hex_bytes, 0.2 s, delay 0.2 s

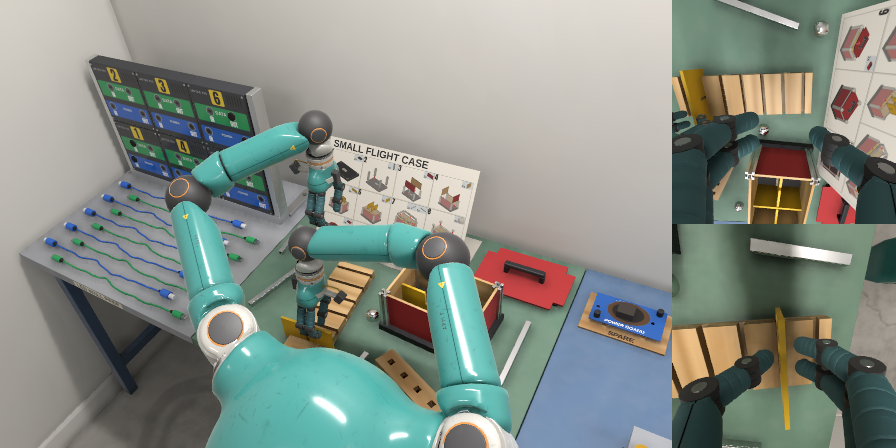R -167 1035 864, -4 100 -8, -45 -9 -89, 18, tips 0 -18 145, 12 17 147, -12 17 147. L -121 876 1059, 0 100 -1, 53 0 85, 44, tips 0 31 145, 12 -30 147, -12 -30 147. Base. Camera 1124, -8 65 76, 99 12 0

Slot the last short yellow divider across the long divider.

8087F7832800800800DB9800800800800800800800800800800800800800800800A5B800800800800800800800800800800800800
